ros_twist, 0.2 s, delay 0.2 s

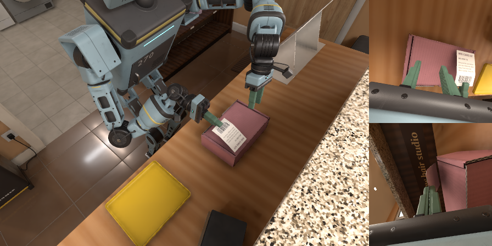R 538 -103 924, 99 -4 -15, -15 -1 -99, 0. L 600 36 960, 17 -27 -95, -4 -96 27, 40. Base. Camera 790 -520 1590, -43 42 -80, 76 65 -7

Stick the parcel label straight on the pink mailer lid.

right_twist: {linear: {x: -0.002, y: 0.024, z: -0.001}, angular: {x: 0.00, y: 0.00, z: 0.00}}
right_gripper: {position: 0.000}
left_twist: {linear: {x: 0.000, y: 0.000, z: 0.000}, angular: {x: 0.00, y: 0.00, z: 0.00}}
left_gripper: {position: 0.040}
cmd_vel: {linear: {x: 0.000, y: 0.000}, angular: {z: 0.00}}
